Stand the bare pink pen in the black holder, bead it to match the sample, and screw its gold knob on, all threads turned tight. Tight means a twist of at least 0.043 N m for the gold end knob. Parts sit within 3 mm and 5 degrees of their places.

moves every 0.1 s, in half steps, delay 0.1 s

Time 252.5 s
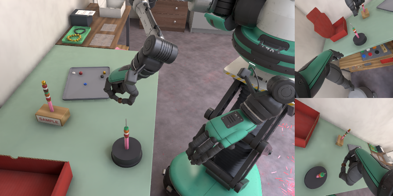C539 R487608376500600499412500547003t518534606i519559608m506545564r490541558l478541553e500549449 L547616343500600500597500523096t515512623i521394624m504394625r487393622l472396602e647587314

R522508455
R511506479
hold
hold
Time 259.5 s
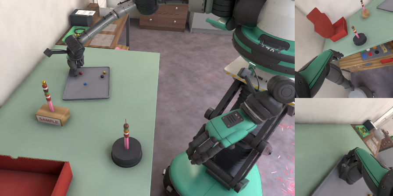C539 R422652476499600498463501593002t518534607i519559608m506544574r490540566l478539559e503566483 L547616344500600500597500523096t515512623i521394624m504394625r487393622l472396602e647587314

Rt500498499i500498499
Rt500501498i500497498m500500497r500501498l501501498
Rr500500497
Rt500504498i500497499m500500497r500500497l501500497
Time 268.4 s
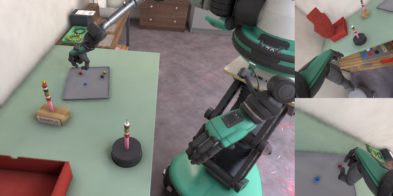C539 R430644475500600499411501546009t518530607i518565608m507543574r490540566l479539560e516560509 L547616344500600500597500523096t515512623i521394624m504394625r487393622l472396602e647587314

hold
hold
hold
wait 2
R502514500
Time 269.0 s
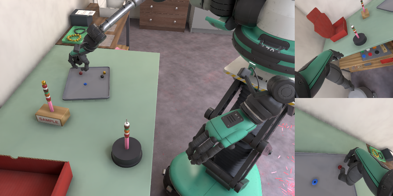C539 R429645476500600499411501546009t518530607i518565608m507543574r490540566l479539560e516560509 L547616344500600500597500523096t515512623i521394624m504394625r487393622l472396602e647587314

R504526501
R505532503
R502526501
R500516500500502500500
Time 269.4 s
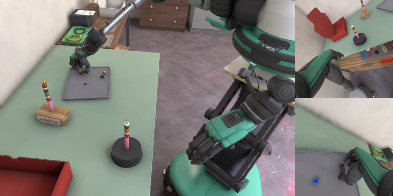C539 R430649476500600499411501546009t518530607i518565608m507543574r490540566l479539560e515561508 L547616344500600500597500523096t515512623i521394624m504394625r487393622l472396602e647587314

R500506500
hold
hold
Rt500505500i501495500
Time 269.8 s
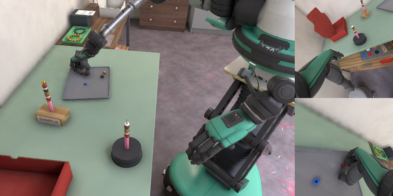C539 R430652476500600499412501547009t518530607i518565608m507543574r490540566l479539560e514561507 L547616344500600500597500523096t515512623i521394624m504394625r487393622l472396602e647587314

hold
Ri501495500
Ri500495500
Ri500495500
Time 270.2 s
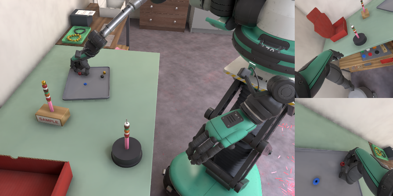C539 R430652476500600499412501547002t518534607i519559608m507543574r490540566l479539560e514561507 L547616344500600500597500523096t515512623i521394624m504394625r487393622l472396602e647587314

Rt499502500i500495500
Rt500503500i501495500
Rt500503500i501496500
Rt500503499i500497499
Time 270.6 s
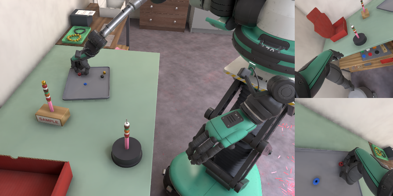C539 R430651476500600499412501547000t518537607i519553608m507543574r490540566l479539560e514561507 L547616344500600500597500523096t515512623i521394624m504394625r487393622l472396602e647587314

Rt500504499
Rt500504500
Rt500504500
Rt500500499i500498499
Rt501501498i501496498m500500498r500500498l500501498
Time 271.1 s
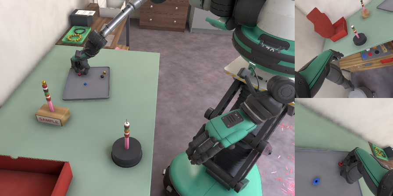C539 R430651476500600499412501547000t517540607i519552608m507543574r490540566l479539560e514561507 L547616344500600500597500523096t515512623i521394624m504394625r487393622l472396602e647587314

Rm500500497r500500497l500500497
R500498500t500502499r500500498l501500498
R500490500t500499500i500502500m500500499l501500500
R500482498t500494500i499509500m499500502r500500502l500500501
R499478494t500491500i498513500m499500503l500500502
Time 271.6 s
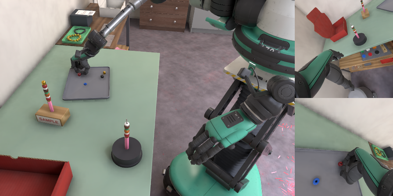C539 R430651476500600499412501547000t518539606i520551608m507543571r490540563l479539557e514561507 L547616344500600500597500523096t515512623i521394624m504394625r487393622l472396602e647587314

R498478490t500492501r500500502
R495484487
R494492483t500498500
R495496487
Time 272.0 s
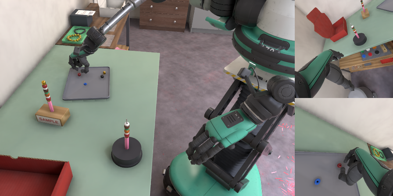C539 R430647474500600499412501547008t518530607i518564608m506543574r490540566l479539559e515561507 L547616344500600500597500523096t515512623i521394624m504394625r487393622l472396602e647587314

hold
hold
hold
R500510502
R500522502
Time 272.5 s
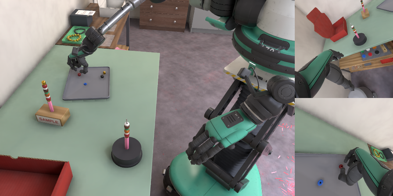C539 R429647473500600499412501547009t518530606i518564608m506543574r490540566l479539559e514561506 L547616344500600500597500523096t515512623i521394624m504394625r487393622l472396602e647587314

R500526500
R500522500
R500512500
hold
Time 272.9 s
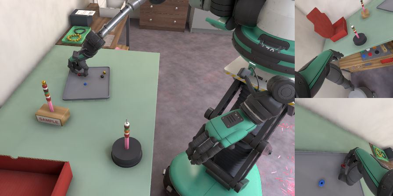C539 R429651473500600499412501547009t518529606i518564608m506543574r490540566l479539559e513562504 L547616344500600500597500523096t515512623i521394624m504394625r487393622l472396602e647587314

R502500500
hold
hold
Rt500505500i501495500
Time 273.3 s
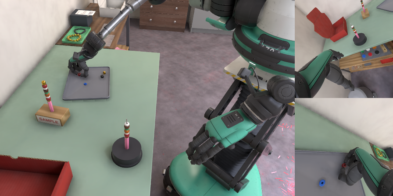C539 R429652473500600499412501547009t518529606i518564608m506543574r490540566l479539559e513562504 L547616344500600500597500523096t515512623i521394624m504394625r487393622l472396602e647587314

hold
Ri500495500
Rt500498500i500499500
Rt500501498i500497498m500500499r500500499l500500499
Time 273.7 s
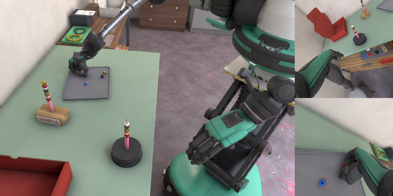C539 R429652473500600499412501547005t518532607i518561608m506543574r490540566l479539559e513562504 L547616344500600500597500523096t515512623i521394624m504394625r487393622l472396602e647587314

Rm500500497r500500497l501500497
Rt500504498i500496498
Ri501496499m500500497r500500497l501500497
Rm500500497r500500497
